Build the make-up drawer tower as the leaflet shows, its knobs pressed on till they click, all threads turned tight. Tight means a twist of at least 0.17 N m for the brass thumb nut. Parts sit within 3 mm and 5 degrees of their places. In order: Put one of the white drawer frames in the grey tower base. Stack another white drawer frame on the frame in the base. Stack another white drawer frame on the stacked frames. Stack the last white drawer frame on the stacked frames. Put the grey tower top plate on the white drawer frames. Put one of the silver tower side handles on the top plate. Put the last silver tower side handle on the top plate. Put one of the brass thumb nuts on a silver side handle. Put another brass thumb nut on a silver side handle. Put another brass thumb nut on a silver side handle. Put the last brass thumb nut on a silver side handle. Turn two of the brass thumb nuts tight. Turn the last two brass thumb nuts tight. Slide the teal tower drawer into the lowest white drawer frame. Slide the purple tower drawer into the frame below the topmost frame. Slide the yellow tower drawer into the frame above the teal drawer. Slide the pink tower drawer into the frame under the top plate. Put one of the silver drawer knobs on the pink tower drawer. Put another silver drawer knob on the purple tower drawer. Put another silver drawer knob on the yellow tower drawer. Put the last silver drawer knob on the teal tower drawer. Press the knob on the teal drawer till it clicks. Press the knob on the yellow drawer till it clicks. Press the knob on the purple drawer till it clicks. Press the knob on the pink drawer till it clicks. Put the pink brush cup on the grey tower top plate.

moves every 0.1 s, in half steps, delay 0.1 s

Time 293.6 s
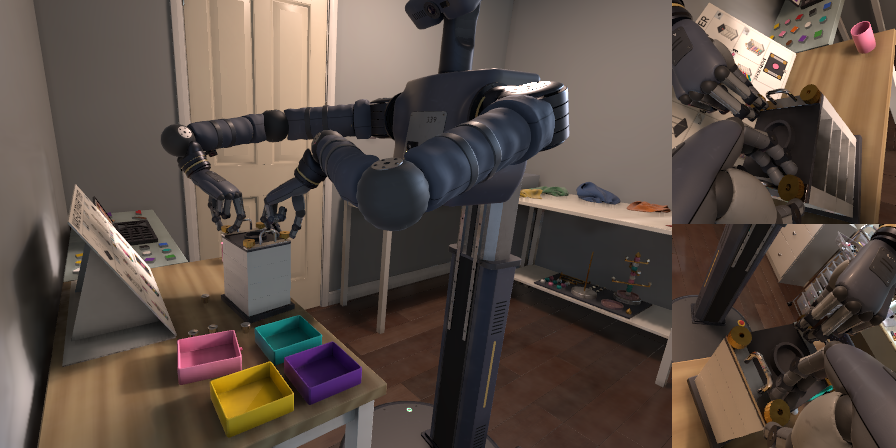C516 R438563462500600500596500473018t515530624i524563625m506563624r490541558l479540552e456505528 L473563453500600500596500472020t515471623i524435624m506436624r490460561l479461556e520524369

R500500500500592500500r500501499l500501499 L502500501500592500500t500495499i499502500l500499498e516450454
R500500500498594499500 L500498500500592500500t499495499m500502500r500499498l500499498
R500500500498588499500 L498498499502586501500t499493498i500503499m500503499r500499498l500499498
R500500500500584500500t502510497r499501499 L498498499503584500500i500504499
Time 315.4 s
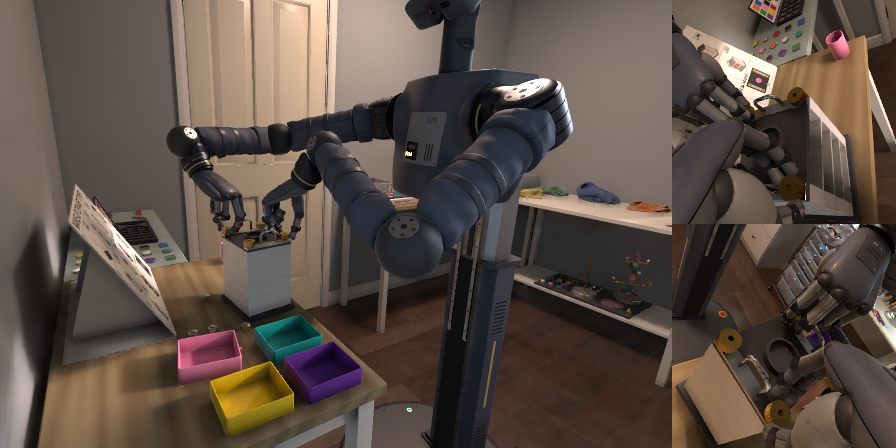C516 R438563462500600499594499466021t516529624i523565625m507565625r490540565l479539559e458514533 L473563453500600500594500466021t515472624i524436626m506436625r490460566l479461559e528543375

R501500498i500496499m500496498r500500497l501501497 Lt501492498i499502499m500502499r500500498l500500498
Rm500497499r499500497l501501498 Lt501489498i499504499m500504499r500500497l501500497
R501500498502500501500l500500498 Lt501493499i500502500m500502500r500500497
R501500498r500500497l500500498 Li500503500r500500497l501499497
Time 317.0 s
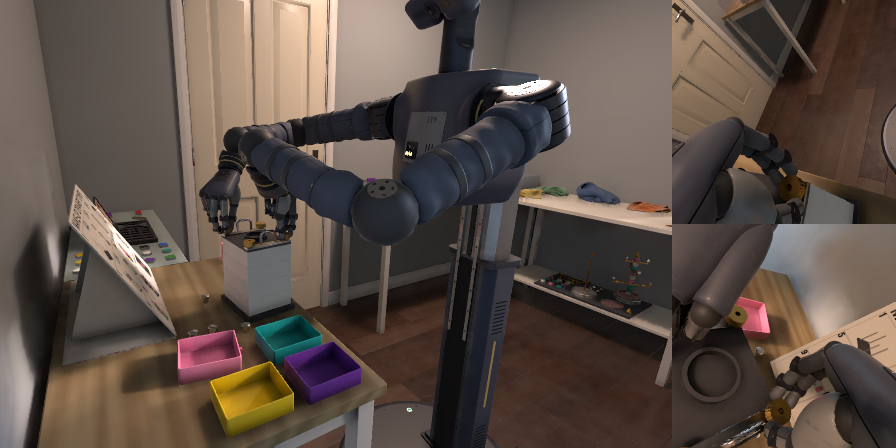C516 R438563462500600500473500404018t515531624i524564625m506564624r489543556l478542551e469510560 L473563454500600500473500404018t515471624i523436625m506438625r490459557l478459552e519531377

R498500499502482501500t500498500i500502500m500502500 L501500498500480500500t500501500i500497500m500498500
R500500497502444501500i500502500m500502500 L501502498500442500500t500502500i500496500m500496500
R500500497500422500500 L500502497500420500500
R501500498500408500500 L501500498500410500500
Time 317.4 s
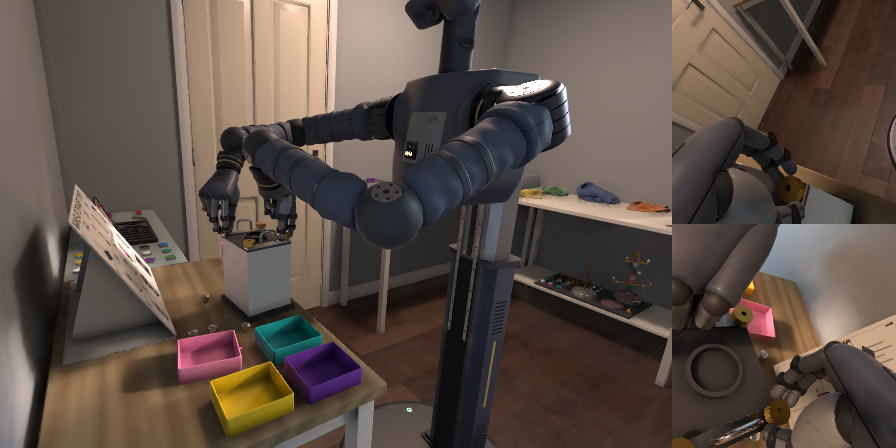C516 R438563462500600500493500400023t515528624i524566625m506566625r489543556l478542551e468510559 L473563454500600499494500400024t514473624i523433625m506435625r490460557l478459551e520532375

R500500500500400500500 L501498498500402500500m500498500r500500503l500502502
R501500498500394500500 L501500498502396501500r500500504l501503503
R501500498500392500500t500502500i500499500m500499500r501498508l501498507e464504410 L500500500502392501500t501496500i500503500m500502500r500500509l501502508
R500498497500390500500i499500500m500500501r501498510l501497508 L502500501500390500500i500502500m500501500r500500507e505538529
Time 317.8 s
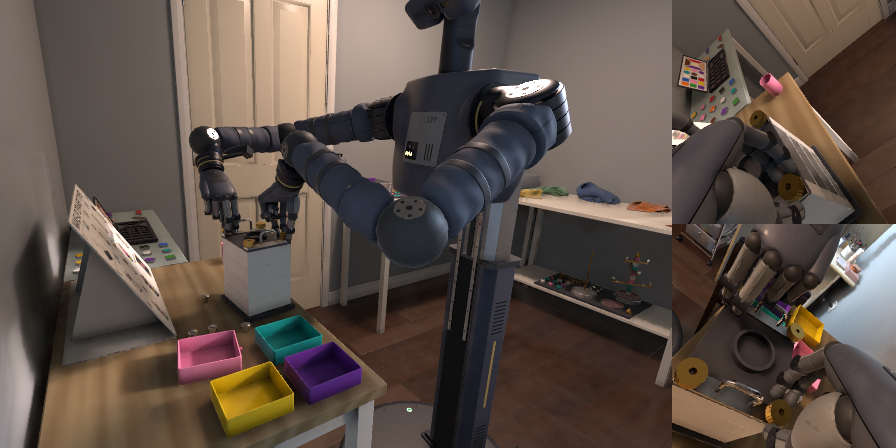C516 R438563462500600500562500421023t516528624i524566625m506566625r489543556l478542551e462514547 L473563453500600500561500421026t514473624i523432625m506433625r490460560l479461554e527536368

R498498499500390500500t500507499i499498500m500498500r500499507l501498506 L500498500500390500500t501493498i500503499m500503499r500499503l500499503
R500500500500424500500t500511497i499497499m500496498r500500499l500500499 L500498500502422501500t500500499i500501500m501500500r500500501l500499501
Rt500511497i500496499m500496498l501500497 L499498502499470502500t501496499i500502500m500501500
R503500500503530502500t500511497i500496499m500497499l501501497 L500500503497530500500t501492498i500504499m500503499r500500498l500500498
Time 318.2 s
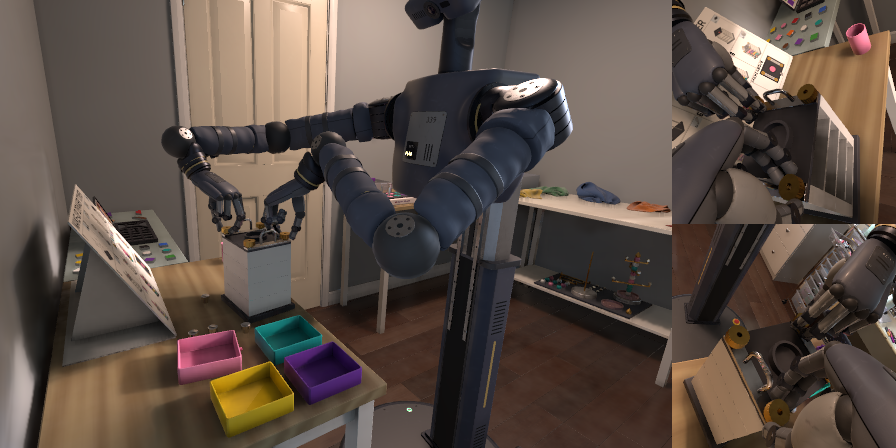C516 R437563462501600499596499473019t516530624i523564625m506564624r490541563l479539557e457513529 L473563453500600501596501473021t514471624i524434625m506435625r490460565l479461559e527543376

R503500500503580502500r500500497l501501498e517502575 L500500500498580499500t502490498i500504499r500500497
R502500501502606501500l500500498 L501500498498606499500t502489498i499504499m500503499l501500497
R502500501500612500500t501511497r500500497l500500498 L498498499500610500500r500500497l501499498
R500500500500610500500r500501497l500500498e536492593 L497498500503608500500t499491497i499505498m500503499r500500497l501499498
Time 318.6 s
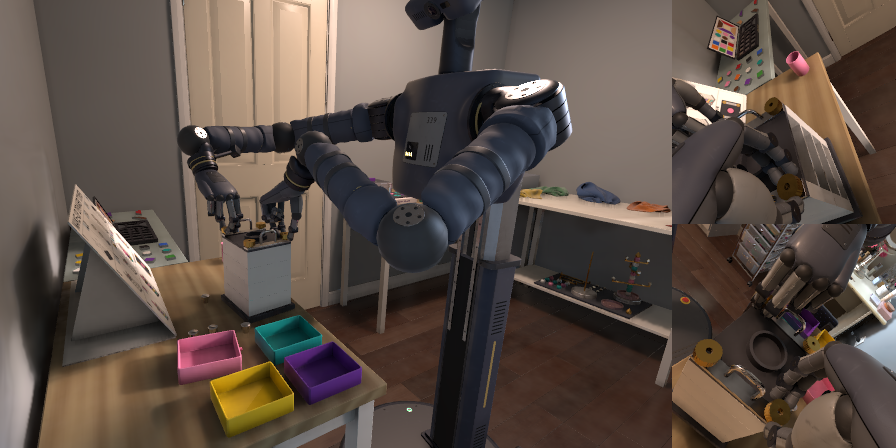C516 R437563462500600501567500426019t515530624i524564625m506564624r490541560l479540554e460513540 L474563453500600498567499425018t516469624i524435625m506436624r490460563l479461556e528538370

R500500500499606502500l500501498 L499498502503604500500m500504499l500500498
R500500500497598500500 L499498502501598498500t499490497i500505499r500500497l500500498
R500500500497590500500r499501499l500501499 L499498502501592498500
R500500500498580499500t501508498i499497499 L499498502501582498500t500492498i500503499m500502499l500500499
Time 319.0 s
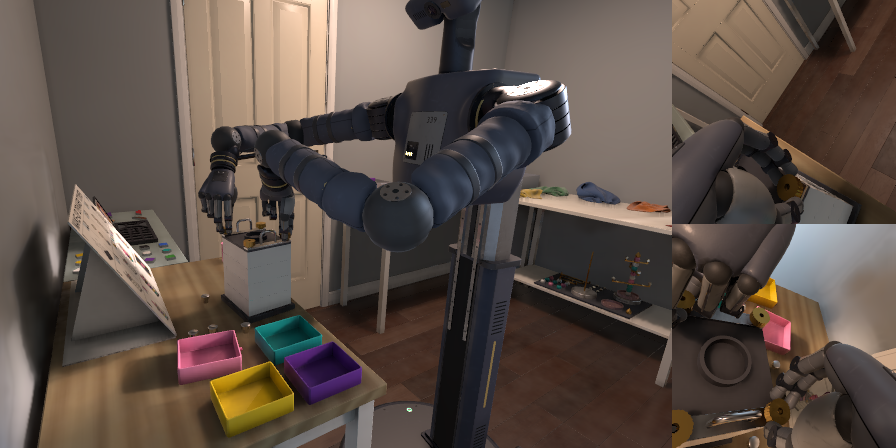C516 R438563462500600500499500400018t515531624i524564625m506564624r490542557l479541552e467511557 L473563453500600499499499400018t515469624i524436625m506437624r490460559l479460554e522532371

R501498498498554499500t500503500i500499500m500499500r500500499e506486512 L502498501502554501500t500497499i499501499m500501499r500500501
R501500498500522500500t500499500i500501500m500501500r501499500l500499501 L502500501t500501500i499499500m500499500l500500501
R500500500502478501500t500498500i500502500m500502500 L500500500500476500500t500502500i500497500m500497500
R500500500500440500500i500502500m500502500r500500501 L501500498498440499500
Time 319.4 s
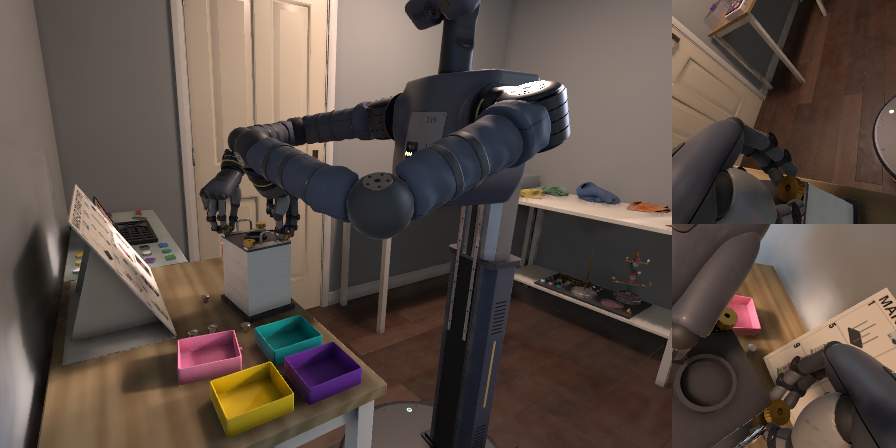C516 R438563462500600500470500405021t515529624i524565625m506565624r491541557l478541552e469509561 L473563454500600500470500405020t516471624i523436625m506436624r490460560l478460554e517529377

R498500499500420500500 L501500498500420500500
R500500497500408500500t500498500r500500502l501500501 L501500498500408500500i500501500
R501500498500400500500i500501500m500501500r500499504l501499504 L501500498500400500500e539540480
R501500498500394500500r500499504 L501500498500396500500t500501500i500501500r500500501l501500501e534552502
